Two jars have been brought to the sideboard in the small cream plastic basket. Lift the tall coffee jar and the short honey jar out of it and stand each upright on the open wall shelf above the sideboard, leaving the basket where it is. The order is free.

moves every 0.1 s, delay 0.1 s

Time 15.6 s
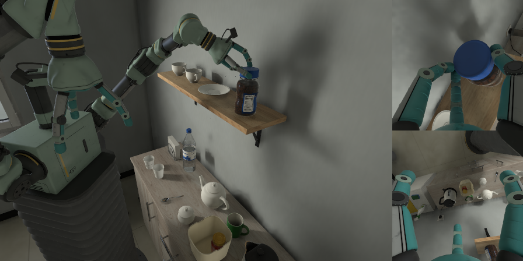C531 R443558354500600500525500597142t500418647i571541647m429541647e383537349 L547553449584553492485509402044t500567650i508490648m494492647e448556490

hold
hold
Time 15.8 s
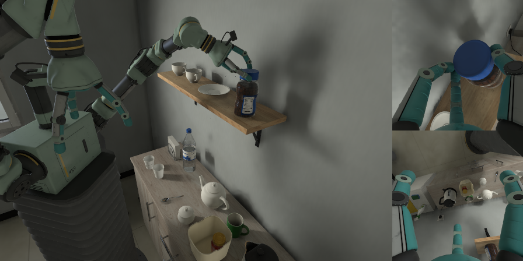C531 R443558354500600500525500597142t500418647i571541647m429541647e383537349 L547554449585552491485509402044t500567650i508490648m495492647e448557492

hold
hold
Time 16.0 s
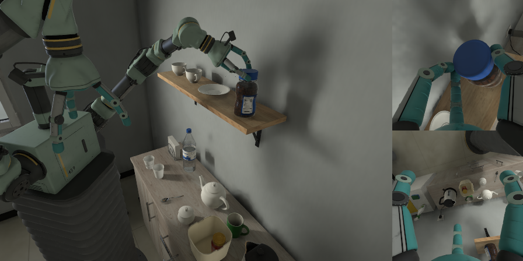C531 R442558354500600500525500597142t500418647i571541647m429541647e383537349 L546554449585552491485509402044t500567650i508490648m495492647e448557492

hold
hold
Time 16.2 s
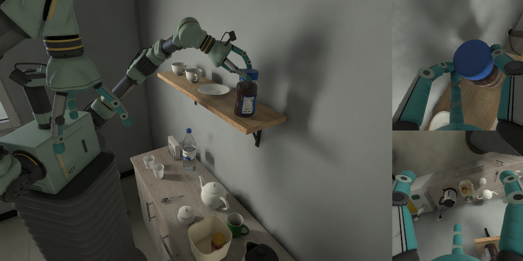C531 R443558354500600500525500597142t500418647i571541647m429541647e383537349 L547554449585552491485508402044t500567650i508490648m495492647e448557492

Lt500503500i505497500m495498500
Lt500516495i506497500m494497500
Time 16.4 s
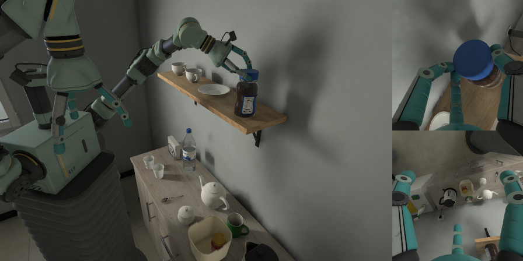C531 R443558354500600500525500597142t500418647i571541647m429541647e383537349 L547554449585552491484508402044t500567650i509490648m495492647e448557492

Lt500519494i507500500m493500500
L500502501501500500500t500519493i507499500m493500500
